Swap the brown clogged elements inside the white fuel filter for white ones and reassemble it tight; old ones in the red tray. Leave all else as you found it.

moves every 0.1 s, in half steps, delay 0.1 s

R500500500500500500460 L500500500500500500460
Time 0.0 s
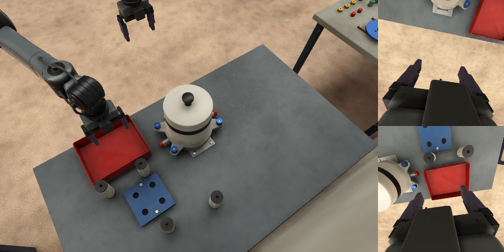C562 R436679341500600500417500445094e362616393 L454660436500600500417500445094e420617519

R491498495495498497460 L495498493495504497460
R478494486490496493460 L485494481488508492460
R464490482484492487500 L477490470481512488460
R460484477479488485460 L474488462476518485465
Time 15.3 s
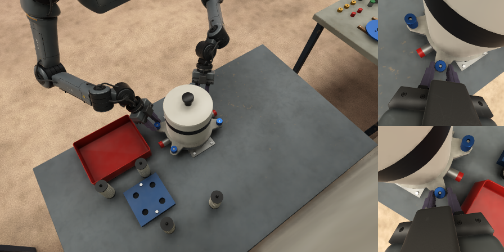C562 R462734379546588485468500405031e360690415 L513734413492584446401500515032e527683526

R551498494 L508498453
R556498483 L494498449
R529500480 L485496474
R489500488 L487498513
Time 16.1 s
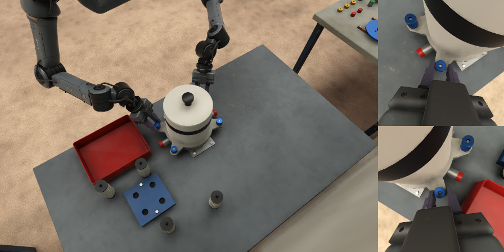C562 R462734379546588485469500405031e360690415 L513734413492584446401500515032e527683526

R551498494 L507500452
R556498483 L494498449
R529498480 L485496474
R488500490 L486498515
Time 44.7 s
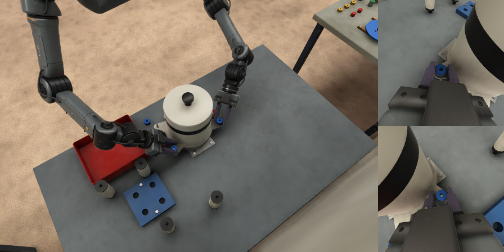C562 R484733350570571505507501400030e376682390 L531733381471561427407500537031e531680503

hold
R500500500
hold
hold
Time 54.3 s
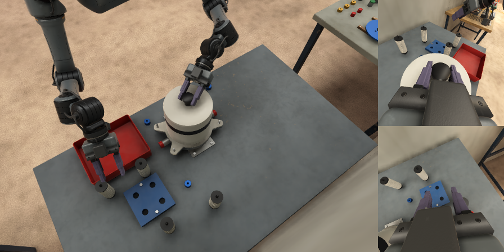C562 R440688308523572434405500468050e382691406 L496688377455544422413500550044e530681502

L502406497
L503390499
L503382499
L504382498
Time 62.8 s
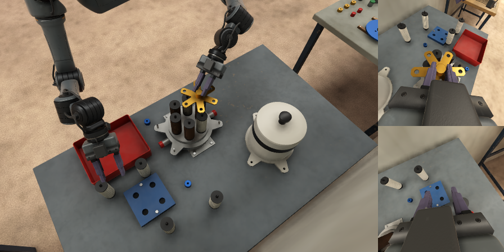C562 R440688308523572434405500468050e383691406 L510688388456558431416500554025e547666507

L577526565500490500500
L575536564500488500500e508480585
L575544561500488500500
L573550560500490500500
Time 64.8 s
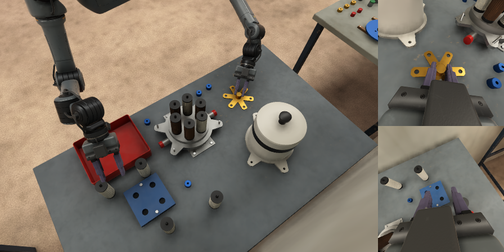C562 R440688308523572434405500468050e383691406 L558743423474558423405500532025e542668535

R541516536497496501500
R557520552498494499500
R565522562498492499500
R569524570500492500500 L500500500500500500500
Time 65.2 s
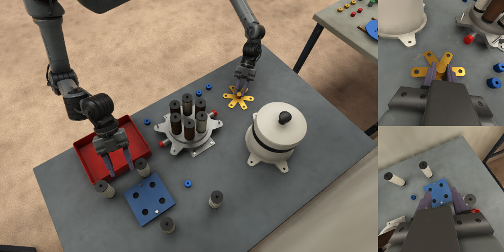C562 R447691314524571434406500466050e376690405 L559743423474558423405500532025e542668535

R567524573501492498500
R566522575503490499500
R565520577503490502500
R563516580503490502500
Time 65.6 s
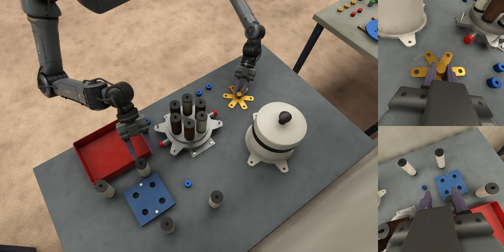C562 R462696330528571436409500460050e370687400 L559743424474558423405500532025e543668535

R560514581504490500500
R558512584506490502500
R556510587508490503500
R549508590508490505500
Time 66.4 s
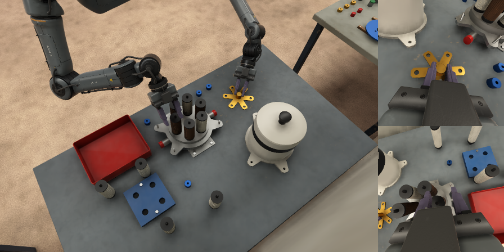C562 R486702367532579447415500447050e383688399 L559743424474558423405500532025e542668535

R502546508
R498538499
R500526500
R500514500
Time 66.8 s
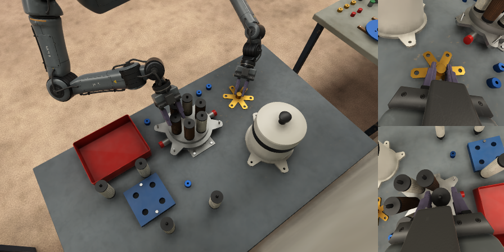C562 R487711370532580449416500446050e381686396 L559743423474558423405500532025e543668535

hold
hold
R500498500500500500460
R500498500500500500460
R500500500500500500460
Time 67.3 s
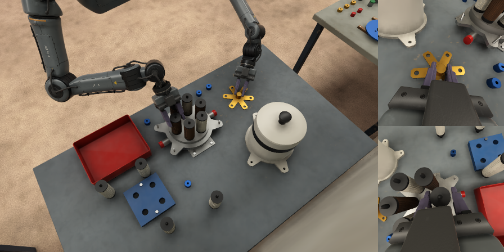C562 R487712370532580449416500446050e381685395 L559743423474558423405500532025e542668535

hold
hold
R500500500500500500490
R500496500500500500490
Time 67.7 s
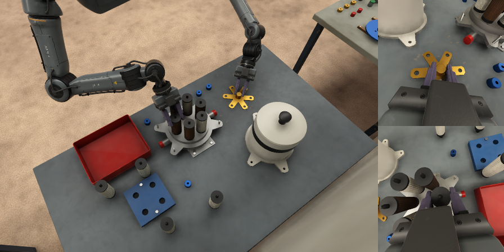C562 R487713370532580449416500446043e381685395 L559743423474558423405500532025e542668535

R500474500500500500490
R497454498
R476452490500508500500e506516535
R450458478500518500500e490510524
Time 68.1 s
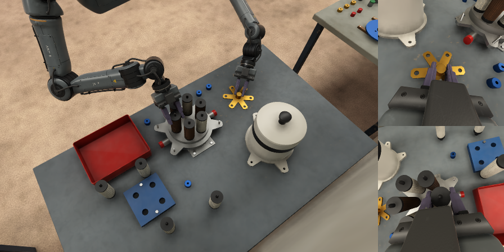C562 R486707370532580449416500446043e382687398 L559743423474558423405500532025e542668535

R426474460500528500500e465502511 L500502500
R410492448500532500500
R404502439500534500500
R405506438499534502500
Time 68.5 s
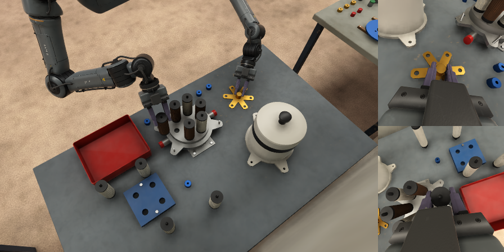C562 R472701362523580444407500463043e375688402 L559743424474558423405500532025e542668535

R406504439499532502500
R405504440500532500500
R404504442500532500500
R404502442500532500500
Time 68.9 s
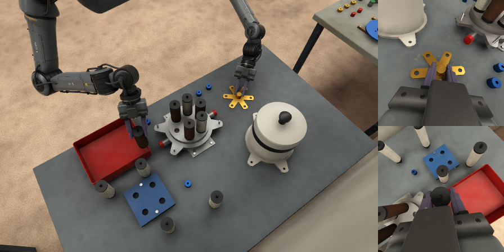C562 R450703349508580441401500487043e363687404 L559743424474558423405500532025e542668535

R400500444499532502500
R401500451499530502500
R401506461500528500500
R409518471500526500500
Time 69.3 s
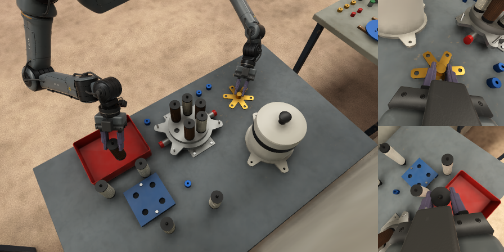C562 R429703337494580440401500510043e354685407 L559743424474558423405500532025e542668535

R444542484
R483564494
R500568500500502500500
R502558501
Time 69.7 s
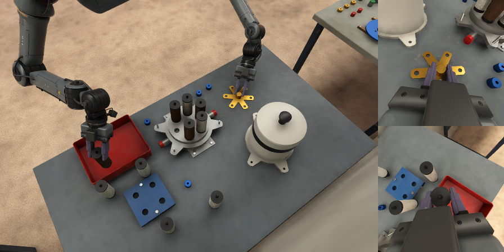C562 R416712333487580441402500522043e346682409 L559743424474558423405500532025e542668535

R502542501
R499526502
R500512500
hold
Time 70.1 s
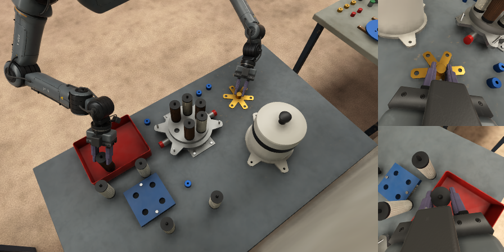C562 R416722333487580441403500523043e343679406 L559743424474558423405500532025e542668535

hold
R500502500500498500521
hold
R500502500500500500500
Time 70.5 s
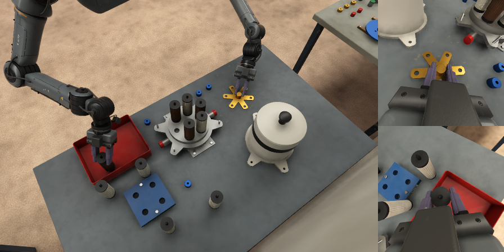C562 R416722333487580442403500522043e343678406 L559743424474558423405500532025e542668535

hold
hold
hold
R500496500
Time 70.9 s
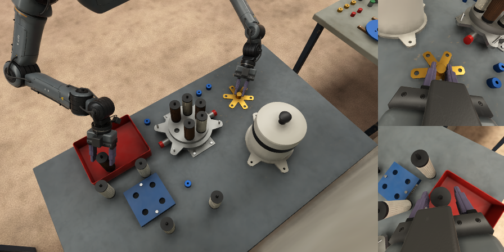C562 R416722333487580442403500522064e343678406 L559743424474558423405500532025e542668535

R501476503
R501454506
R506440499
R513436487497496501500e535524508
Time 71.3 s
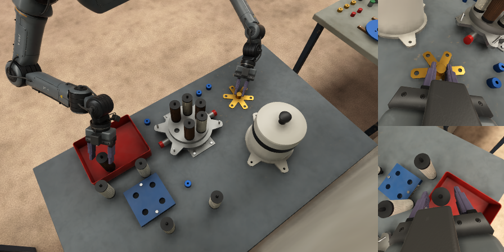C562 R417717334487580441402500522064e344680408 L559743424474558423405500532025e542668535

R543448470497490501500e552522485
R571468462499486502500
R593482473500486500500
R600488495503484499500
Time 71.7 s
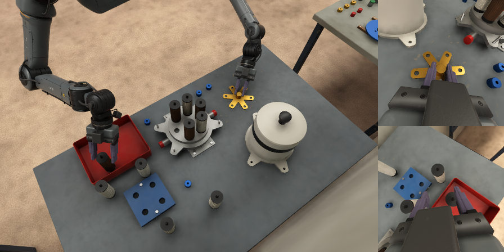C562 R425706328490579440401500516064e355684405 L559743424474558422405500532025e542668535

R599494515506484499500
R592498523508486498500
R571508519507490500500
R546516513506494499500
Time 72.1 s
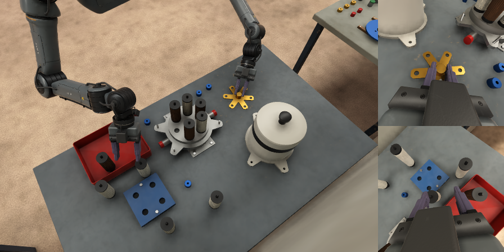C562 R447705330497582442400500505064e371686399 L559743423474558423405500532025e542668535

R522514507
hold
hold
hold
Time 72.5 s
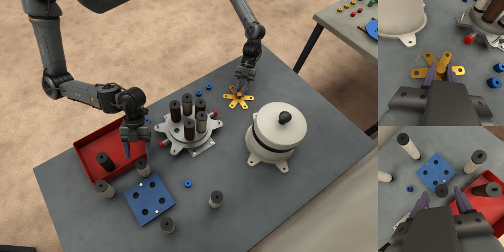C562 R454707331499583444400500502064e375687398 L559743423474558423405500532025e542668535

hold
R500500500502500501500
R499514497
R499538490
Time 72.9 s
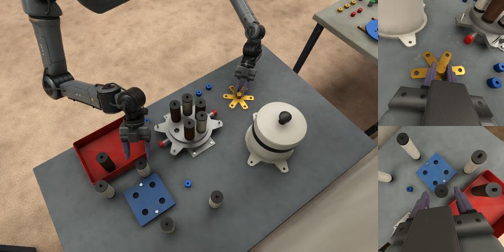C562 R454707331499583445400500502064e375687398 L559743423474558423405500532025e542668535

R497554486
R500558486
R500552488
R501536491
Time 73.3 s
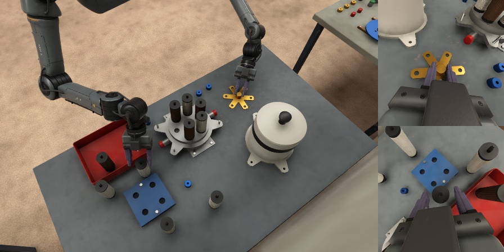C562 R453719328499583445400500502064e373686397 L559743423474558423405500532025e542668535

R500520496
hold
R498502499
hold
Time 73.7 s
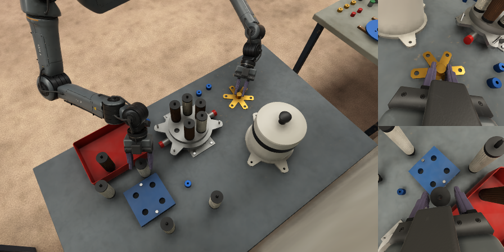C562 R453723327499583445400500502064e373685396 L559743423474558423405500532025e542668535

hold
R500500500502500501460
R500500500502500501460
R500500500500498500460
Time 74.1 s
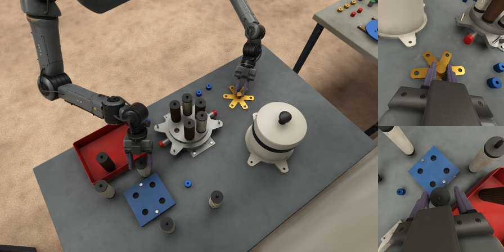C562 R453723327498584445400500502063e373685396 L559743423474558423405500532025e542668535

R499500502500498500460
R499500502500500500460
R500500500500500500490
R500488500500500500490
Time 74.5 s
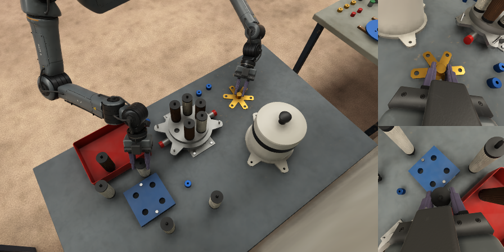C562 R453723327499584445400500502043e373685397 L559743423474558423405500532025e542668535

R500464500500500500490
R506448506500498500500
R515444514500496500500
R531452534500488500500
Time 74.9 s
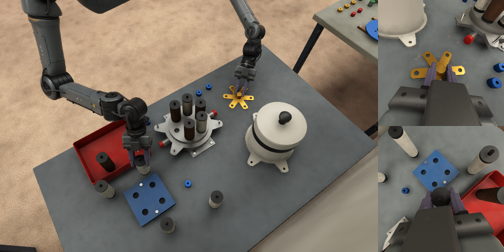C562 R454715328500584445400500500043e375686397 L559743423474558423405500532025e542668535

R554466557500476500500
R568480576500470500500
R572486581500468500500
R569488581500466500500
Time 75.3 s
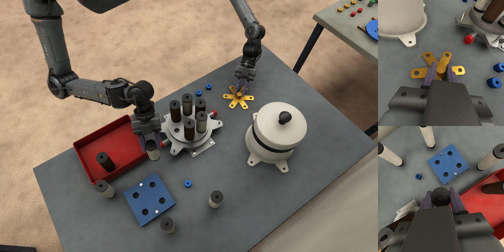C562 R467708342509584446402500482043e379688400 L559743423474558423405500532025e542668535

R567488585500464500500
R563488587500464500500
R557486586501464498500e529514533
R544492573501468498500e522514533
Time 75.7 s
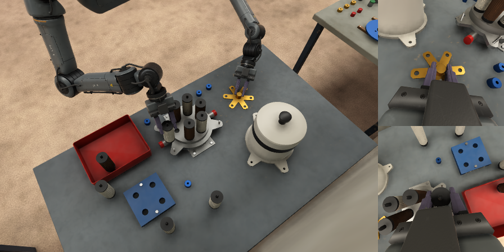C562 R481705360523584450410499457043e385690403 L559743423474558423405500532025e542668535

R527504555500478500500e508508521
R512510534500486500500
R503506514
hold
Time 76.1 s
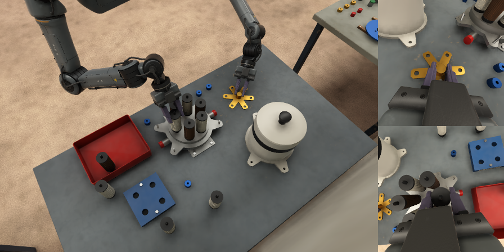C562 R486706371531584455418500443043e387692408 L559743423474558423405500532025e542668535

hold
R500500500
R500506500
R500518500
R500528500
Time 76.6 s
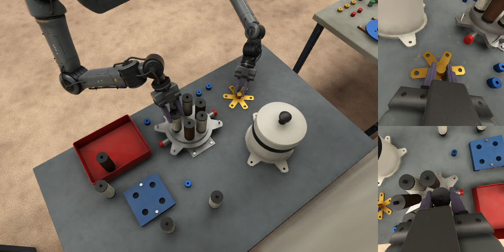C562 R487706371531584455418500443043e387692408 L559743423474558423405500532025e542668535

R500532500
R500526500
hold
R500502500
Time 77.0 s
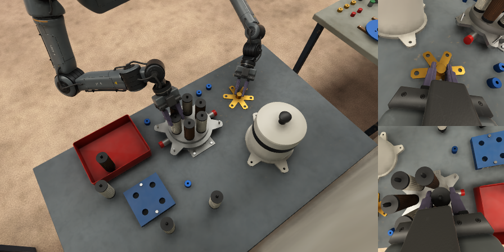C562 R487712370531584455418500443042e384690405 L559743423474558423405500532025e542668535

hold
hold
R499502502500500500510
R499502502500500500507
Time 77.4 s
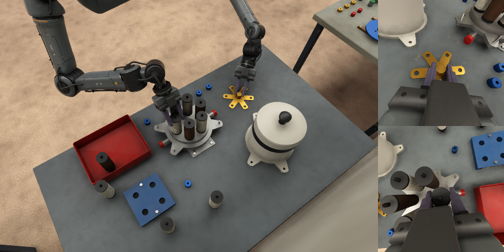C562 R487712370531584455418500443042e384690405 L559743423474558423405500532025e542668535

hold
R500502500
hold
hold
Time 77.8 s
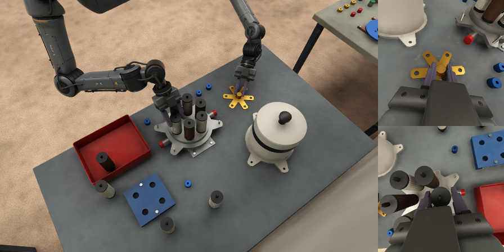C562 R487713371531584455418500443049e384690404 L559743423474558423405500532025e542668535

R500486500
R500464500
R503450495498498499500
R505450484495492497500
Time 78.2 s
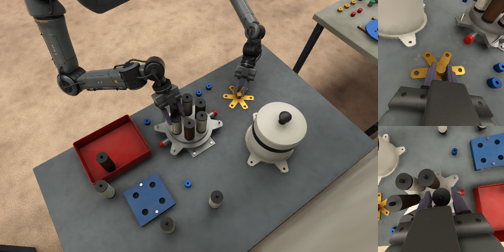C562 R487707370531583455418500443049e386691406 L559743423474558423405500532025e542668535

R510458476491484492500
R519472474488476490500
R522482481486472489500
R520486491487470487500
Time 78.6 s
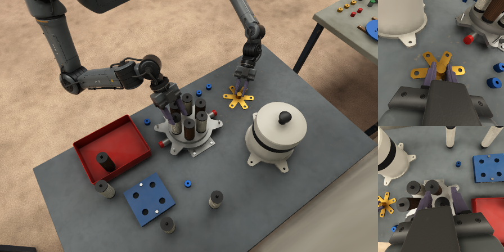C562 R490699365542578454426500432049e387692408 L559743423474558422405500532025e542668535

R517488503488468485500
R516490512490468486500
R512492519491468487500
R509494527492466486500e477504514
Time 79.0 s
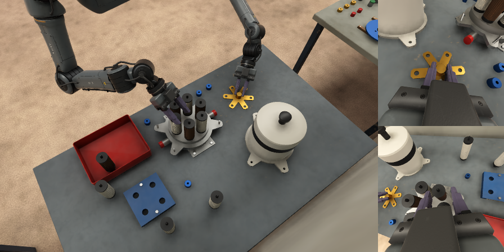C562 R494697367560569460445500417049e383692409 L559743423474558422405500532025e542668535

R505496534494466487500e471500508
R501496536494466487500e472500506
R496500540496466488500e470498502
R489502543497466489500
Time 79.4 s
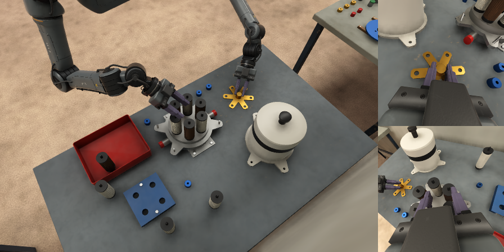C562 R495696374576560474468500405049e377693412 L559743424474558422405500532025e542668535

R484504544499464490500
R477510544499464490500
R470518540500468493500
R465530533500472496500
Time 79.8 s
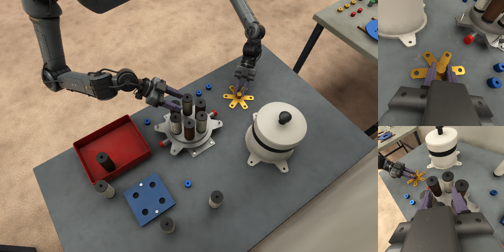C562 R491697384584554495494500400049e369691411 L559743424474558422405500532025e542668535

R472542518500480496500
R486552508
R497546501500498500500
R500534500
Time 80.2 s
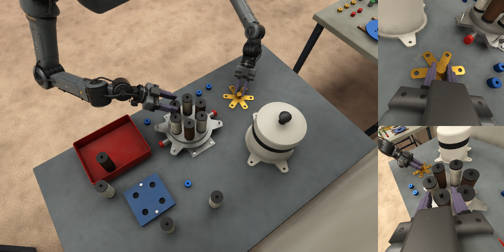C562 R486707387585552505506500400049e361690413 L559743424474558422405500532025e542668535

R500520500
R500510500
hold
hold
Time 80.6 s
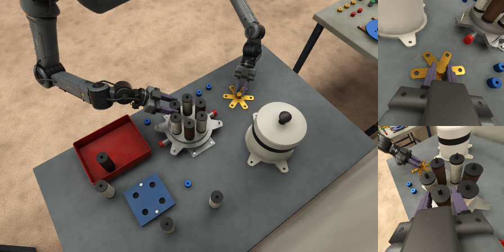C562 R486711387585552505506500400049e361690415 L559743424474558422405500532025e542668535

hold
R500500500500500500460
R500500500500500500460
R500500500500500500460
hold
R497500501500500500490
